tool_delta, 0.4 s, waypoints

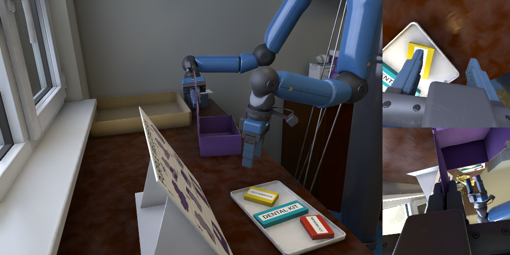R 4 354 1245, 9 57 -81, 100 -3 9, 8. L 152 404 833, -12 99 7, 48 0 88, 67. Base. Camera 503, -2 34 94, 100 5 0

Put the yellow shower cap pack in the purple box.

R500500500500500500492 L436448513499491509500 B500500500
